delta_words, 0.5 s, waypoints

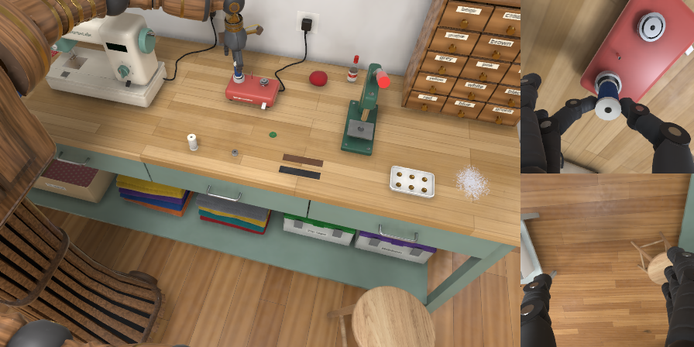R -42 769 29, 0 100 0, 27 0 96, 126, tips 0 -75 145, 23 74 147, 0 74 147, -23 74 147. L -90 868 1079, 1 100 -1, 25 -1 -97, 22, tips 0 22 144, 23 -79 145, 0 -18 146, -23 -79 145. Camera 984, -1 82 58, 100 1 0

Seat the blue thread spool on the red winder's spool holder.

R right 0 L right 1 down 16 near 1 tipaway 0 close 15t500493498i500500500m500512496r500500500
